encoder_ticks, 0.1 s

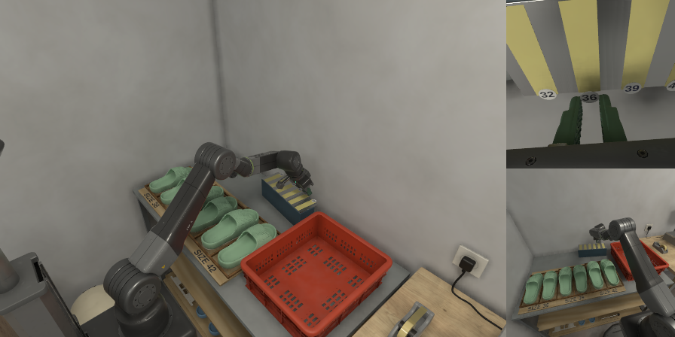R joints -12 65 44 -13 46 -153, 862 68 128, 46 -7 -88, 13 99 -1, 18. Torso joints 486. Base. Camera -20 -688 1034, 51 65 -56, 78 -63 -3
1911,2786,2544,1897,2571,303,18,486,0,0,2048

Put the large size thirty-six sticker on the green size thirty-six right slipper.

1896,2753,2563,1907,2595,346,17,486,0,0,2048
